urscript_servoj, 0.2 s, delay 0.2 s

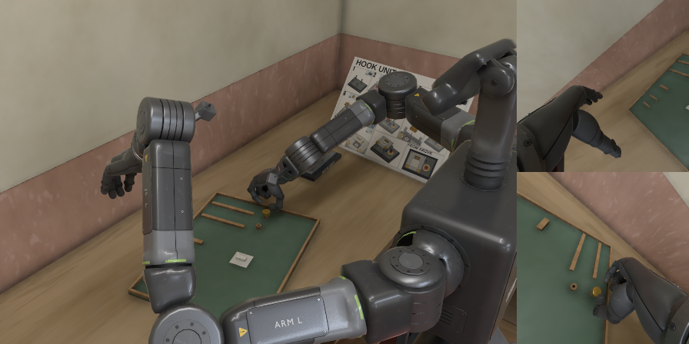R joints 97 28 -107 103 52 -68 87, 522 -70 46, -1 0 -100, 100 0 -1, 13, tips 17 27 106, 18 67 108, 7 43 74, -10 40 66, -22 39 59. L joints 88 57 -41 102 71 -105 33, 480 334 325, 0 0 -100, -100 0 0, 96, tips 15 12 123, 21 -106 124, 4 -106 125, -13 -107 122, -28 -104 102. Torso joints 288. Base. Camera -126 750 845, 53 -65 -55, -78 -63 -1
servoj([1.6893, 0.4910, -1.8719, 1.8014, 0.9052, -1.1918, 1.5214]) # right
rq_move(219) # right
set_thumb([0.017, 0.027, 0.106]) # right
set_index([0.018, 0.067, 0.108]) # right
set_middle([0.007, 0.043, 0.074]) # right
set_ring([-0.010, 0.040, 0.066]) # right
set_little([-0.022, 0.039, 0.059]) # right
servoj([1.5327, 0.9914, -0.7149, 1.7725, 1.2365, -1.8408, 0.5695]) # left
rq_move(0) # left
set_thumb([0.015, 0.012, 0.123]) # left
set_index([0.021, -0.106, 0.124]) # left
set_middle([0.004, -0.106, 0.125]) # left
set_ring([-0.013, -0.107, 0.122]) # left
set_little([-0.028, -0.104, 0.102]) # left
set_torso([0.288])
set_base([0.000, 0.000, 0.0000])

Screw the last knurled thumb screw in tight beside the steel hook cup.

servoj([1.6715, 0.4916, -1.8771, 1.7966, 0.8841, -1.1839, 1.5328]) # right
set_index([0.018, 0.068, 0.108]) # right
set_little([-0.021, 0.040, 0.059]) # right
set_base([0.000, 0.000, -0.0002])
